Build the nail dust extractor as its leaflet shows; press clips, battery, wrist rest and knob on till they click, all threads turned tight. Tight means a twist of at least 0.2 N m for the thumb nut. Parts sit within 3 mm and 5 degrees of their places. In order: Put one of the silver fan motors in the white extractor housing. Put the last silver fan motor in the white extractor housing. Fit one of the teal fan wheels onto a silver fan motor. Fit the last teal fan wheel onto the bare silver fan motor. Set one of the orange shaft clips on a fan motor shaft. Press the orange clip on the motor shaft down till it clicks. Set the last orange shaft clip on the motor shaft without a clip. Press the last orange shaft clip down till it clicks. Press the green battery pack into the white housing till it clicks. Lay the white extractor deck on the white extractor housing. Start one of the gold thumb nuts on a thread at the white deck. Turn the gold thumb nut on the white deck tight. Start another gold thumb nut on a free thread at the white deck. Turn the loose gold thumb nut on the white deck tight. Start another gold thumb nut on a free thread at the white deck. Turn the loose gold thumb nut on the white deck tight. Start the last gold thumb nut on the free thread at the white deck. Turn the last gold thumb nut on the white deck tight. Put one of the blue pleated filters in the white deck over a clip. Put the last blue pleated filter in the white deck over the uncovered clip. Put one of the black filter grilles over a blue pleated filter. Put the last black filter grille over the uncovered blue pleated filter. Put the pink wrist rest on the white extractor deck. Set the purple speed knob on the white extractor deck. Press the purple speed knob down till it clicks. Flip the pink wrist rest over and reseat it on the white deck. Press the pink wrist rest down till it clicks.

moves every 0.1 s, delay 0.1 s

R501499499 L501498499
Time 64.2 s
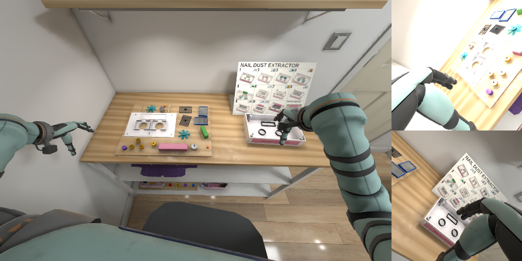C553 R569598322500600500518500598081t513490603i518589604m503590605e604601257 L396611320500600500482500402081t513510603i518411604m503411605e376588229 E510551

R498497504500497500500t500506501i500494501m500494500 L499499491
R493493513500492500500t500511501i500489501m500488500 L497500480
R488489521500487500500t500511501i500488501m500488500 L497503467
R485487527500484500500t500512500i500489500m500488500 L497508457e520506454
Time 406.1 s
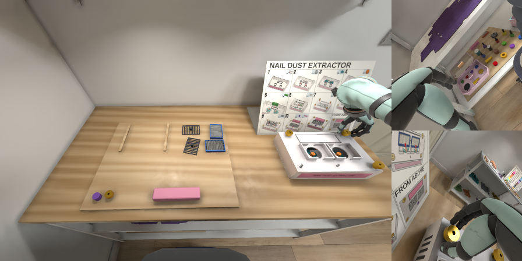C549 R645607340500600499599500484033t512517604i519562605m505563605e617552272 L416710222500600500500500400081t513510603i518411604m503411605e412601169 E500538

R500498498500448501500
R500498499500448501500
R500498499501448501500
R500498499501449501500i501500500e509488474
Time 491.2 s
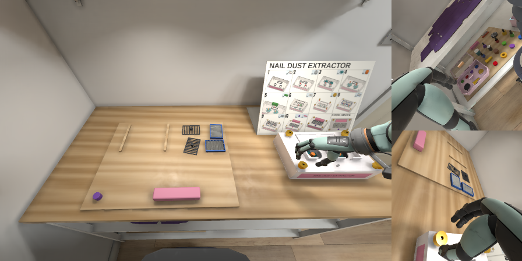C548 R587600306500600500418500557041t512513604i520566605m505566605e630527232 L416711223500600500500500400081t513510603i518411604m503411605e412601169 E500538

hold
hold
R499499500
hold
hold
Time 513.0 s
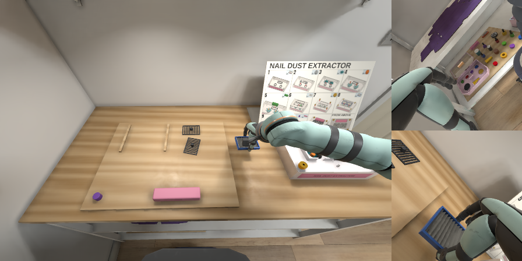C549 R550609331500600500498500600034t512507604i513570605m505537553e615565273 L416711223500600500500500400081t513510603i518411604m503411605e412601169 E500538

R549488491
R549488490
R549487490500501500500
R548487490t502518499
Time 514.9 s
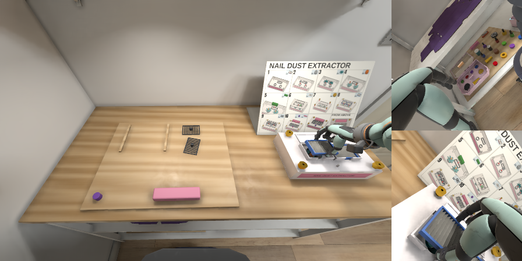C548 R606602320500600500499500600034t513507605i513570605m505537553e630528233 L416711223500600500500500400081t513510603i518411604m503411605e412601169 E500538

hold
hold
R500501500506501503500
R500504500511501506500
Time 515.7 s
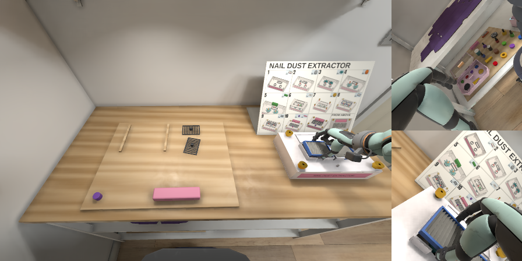C548 R606605321494599510500490599034t513507605i513570605m505537553e630528232 L416711223500600500500500400081t513510603i518411604m503411605e412601169 E500538

R501499499500500498500
R499500498500501497500
R498499497500501497500
R498499498499500497500
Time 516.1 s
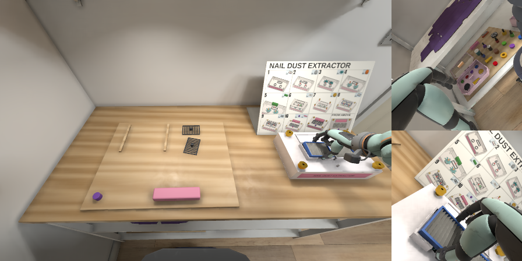C548 R606606320496599510500490599034t513507605i513570605m505537553e630528232 L416711223500600500500500400081t513510603i518411604m503411605e412601169 E500538

R499501500496500497500
R499503501493500498500
R499504501493500499500
R499504501495500499500
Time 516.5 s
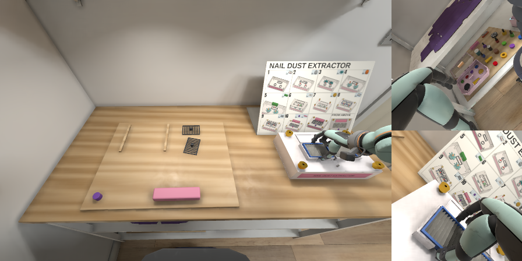C548 R606607320500600503500497600034t513507605i513570605m505537553e631530234 L416711223500600500500500400081t513510603i518411604m503411605e412601169 E500538

R499503500
R499502499499500500500
R499501499
hold
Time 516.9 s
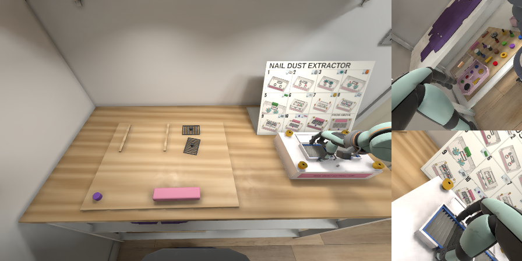C548 R606609320500600499500501600034t513507605i513570605m505537553e631533235 L416711223500600500500500400081t513510603i518411604m503411605e412601169 E500538

hold
Rt501513499i500487499
Rt501504500i500495500
Rt500499500i500501500
Rt500499500i501501500
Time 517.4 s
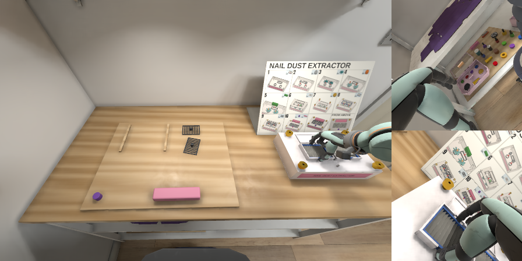C548 R606609320500600499500501600035t513506605i513570605m505537553e631533235 L416711223500600500500500400081t513510603i518411604m503411605e412601169 E500538

Rt500498500i501502500
Rt500498500i500502500
Rt500494500i500507500m500500501
Rt500495500m500499505
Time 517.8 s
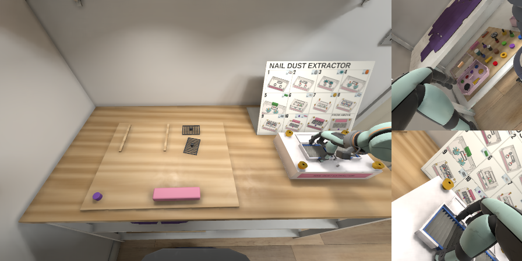C548 R606609320500600499500501600039t513504605i513573605m505537553e631533235 L416711223500600500500500400081t513510603i518411604m503411605e412601169 E500538

Rt500497500m500499506
Ri499502500m500499506
Rm500500504
Rm500500503
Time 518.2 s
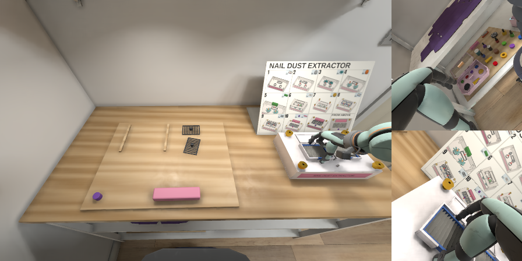C548 R606609320500600499500501600045t513499605i513577606m505536560e631533236 L416711223500600500500500400081t513510603i518411604m503411605e412601169 E500538

R500497499
R500494499
R499492500i500502499
R499490500i500501500
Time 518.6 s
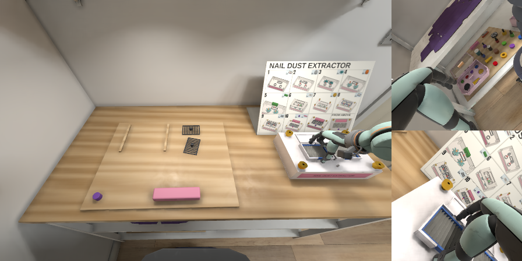C548 R606608320500600499500501600045t513499605i512579606m505536562e631533235 L416711223500600500500500400081t513510603i518411604m503411605e412601169 E500538

R499488499i501500500
R499487499i500499500
R499486499
R500485499
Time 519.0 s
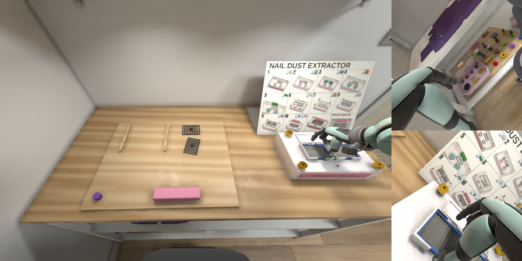C548 R606604320500600499500501600045t513500605i513579605m505536562e630530234 L416711223500600500500500400081t513510603i518411604m503411605e412601169 E500538

R500484499
R499489500
R499495500
hold
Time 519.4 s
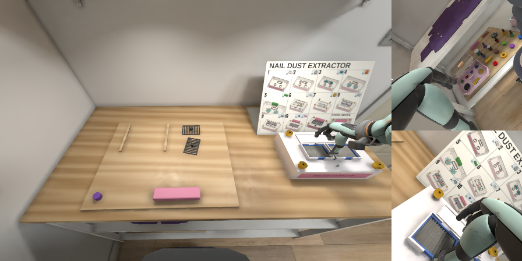C548 R606599320500600499500501600045t513500605i513578605m505536562e630528233 L416711223500600500500500400081t513510603i518411604m503411605e412601169 E500538

R500498499
hold
Rt499499500i501502500m500500504
Rt499496500i502505500m499505520
Rt500493499i504509499m498524537
Rt500492498i504509499m498544537
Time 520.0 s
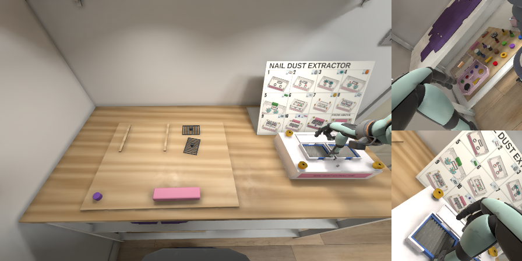C548 R606599320500600499500501600047t513498605i513580605m505536568e630528233 L416711223500600500500500400081t513510603i518411604m503411605e412601169 E500538

Rt500494498m499547523
Rt500496499m500531507
Ri501500500m500516501
Rm500507500
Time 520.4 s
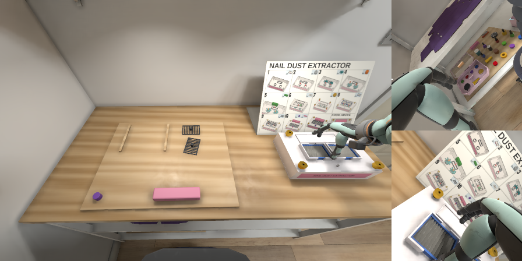C548 R606599320500600499500501600081t513491603i517589604m503583605e630528233 L416711223500600500500500400081t513510603i518411604m503411605e412601169 E500538

hold
hold
hold
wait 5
R488500501500496500500t500507501i500495501m500498499
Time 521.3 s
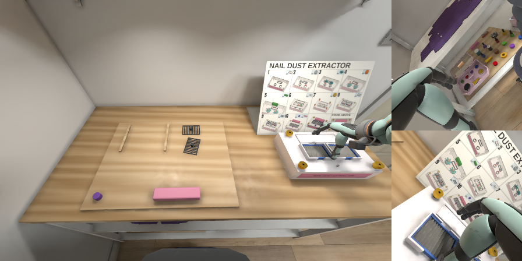C548 R606599320500600499500501600081t513489603i518589604m503590605e630528233 L416711223500600500500500400081t513510603i518411604m503411605e412601169 E500538

R475501503500491500500t500513501i500489501m500492499
R463503505500487500500t500516501i500485501m500488500
R454505506500484500500t500514500i500488500m500487500
R449505507500483500500t500513500i500489500m500487500e500526526
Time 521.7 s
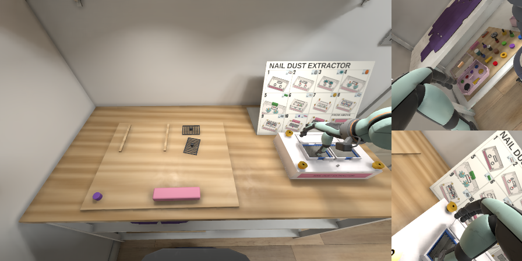C548 R594601322501600499485501599063t513503604i518576605m503581605e631533237 L416711223500600500500500400081t513510603i518411604m503411605e412601169 E500538

R448505507501482501500t500514500i500489500m500488500
R448504507501481501500t500513500i500488500m500488500
R447505507500481500500t500505500i500489500m500488500
R447505506500482500500t500503500i500495500m500493500
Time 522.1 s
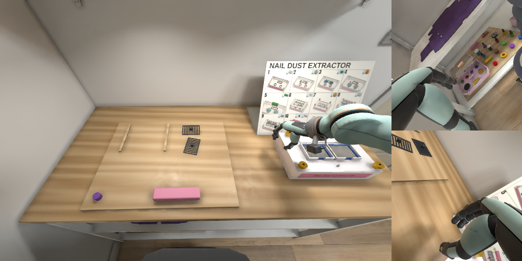C549 R571603326501600500458501591033t513518604i518563606m503565605e630545249 L416711223500600500500500400081t513510603i518411604m503411605e412601169 E500538

R448505506500482501500t500502500i500497500m500495500
R448505507500482501500t500500499i500498500m500501500
R448505507501482501500t500506499i500494499m500498500
R448505506501482501500t500499500i500499500m501500500
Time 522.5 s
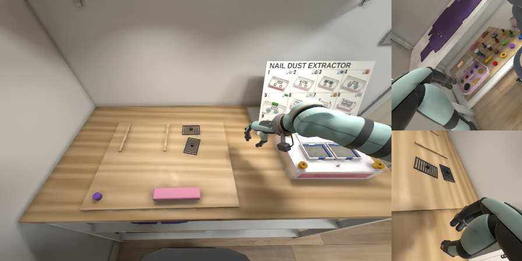C549 R548607329501600499435501576027t513520604i518558605m503560605e622557265 L416710223500600500500500400081t513510603i518411604m503411605e412601169 E500538

R448505506500482500500t500505500i500496499m500497500
R448505507501482500500t500499501i500502500
R448505507501482501500t500504500i500499500m500499500
R448504506501482501500t500498500i500503500
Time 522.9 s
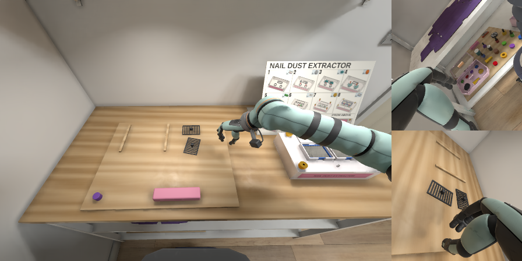C549 R525610332501600500416501555022t513522604i518555605m503558605e609566280 L416710223500600500500500400081t513510603i518411604m503411605e412601169 E500538

R449505506500482501500i500502500
R454504506500484501500
R460504505501486500500
R469503504501489500500
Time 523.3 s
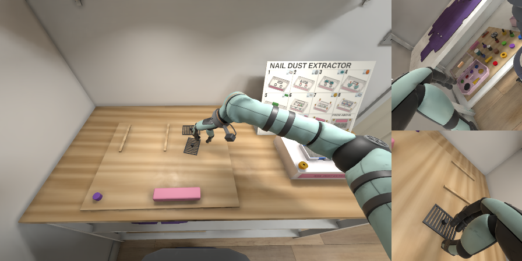C549 R504612335500600499405500531024t513521604i518557605m504558605e591570291 L416711222500600500500500400081t513510603i518411604m503411605e412601169 E500538

R478501502501492501500
R489500500501496501500
hold
hold
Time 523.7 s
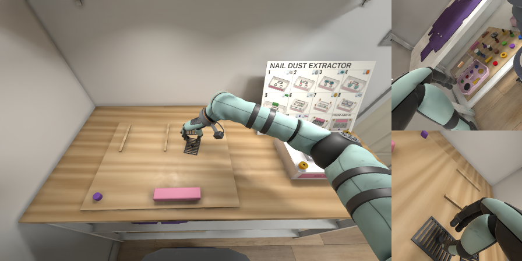C549 R496613337500600500402500521025t513521604i518557605m504558605e580572294 L416711222500600500500500400081t513510603i518411604m503411605e413601169 E500538

R501498500
hold
R500499499
R501503499
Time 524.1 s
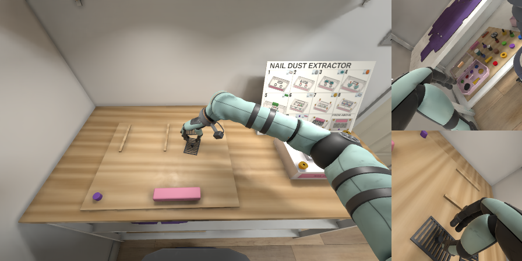C549 R496613337500600500402500522025t513521604i518557605m504558605e580572295 L416711222500600500500500400081t513510603i518411604m503411605e412601169 E500538

R501507499
R501510499
R501511499
R500510499500501500500
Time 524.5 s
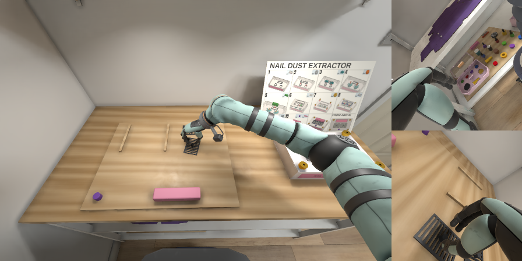C549 R496617337500600500402500522025t513521604i518557605m504558605e580574294 L416711223500600500500500400081t513510603i518411604m503411605e412601169 E500538

R500508499
R501507499
R501505499
hold
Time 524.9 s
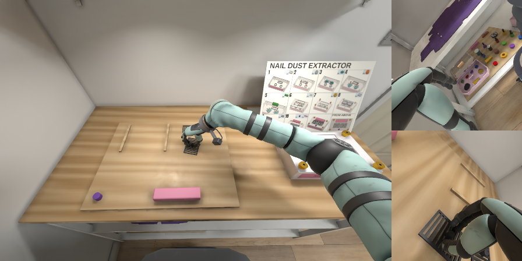C549 R496622337500600500403500522025t513521604i518557605m504558605e580576293 L416711223500600500500500400081t513510603i518411604m503411605e412601169 E500538

hold
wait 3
R502498499
hold
hold
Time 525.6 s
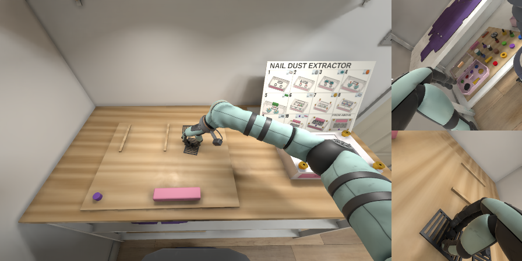C549 R496622337500600500403500522025t513521604i518557605m504558605e580577293 L416711223500600500500500400081t513510603i518411604m503411605e412601169 E500538

hold
Rt500504500i500496500m500495500
hold
Rt500504500
Rt500503500i500496500m500495500
Rt500503500i500496500m500495500
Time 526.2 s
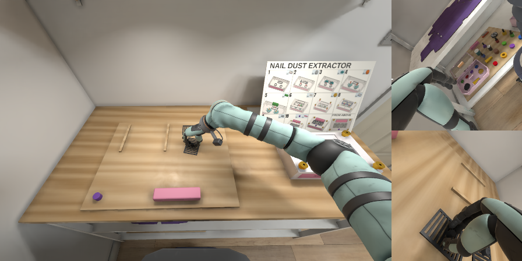C549 R496622337500600500403500522017t513524604i518554605m504554605e580577293 L416711223500600500500500400081t513510603i518411604m503411605e412601169 E500538

Rt500503500i500496500m500495500
Rt500503500i500496500m500495500
Rt500503500i500496500m500495500
Rt500503500i500496500m500495500
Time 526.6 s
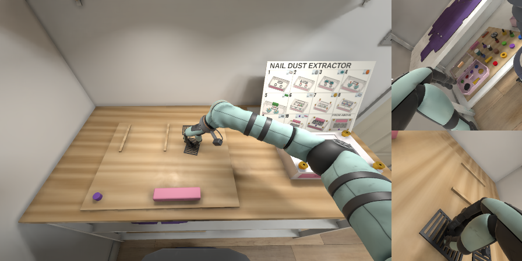C549 R496622337500600500403500522009t513527604i518550605m504548605e580577293 L416711223500600500500500400081t513510603i518411604m503411605e412601169 E500538

Rt500499500i500495500m500499500
Rt500503499i500499499m500499499
Rt500508497i500497498m500498498
Rt501511497i499497498
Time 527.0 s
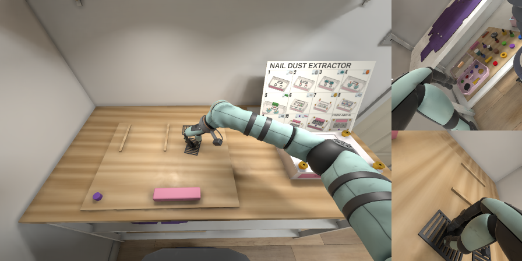C549 R496622337500600500403500522007t513527605i518546606m504546605e580577293 L416711223500600500500500400081t513510603i518411604m503411605e412601169 E500538

Rt501508498
R503494499t500506499
R508487498
R519482497500502500500
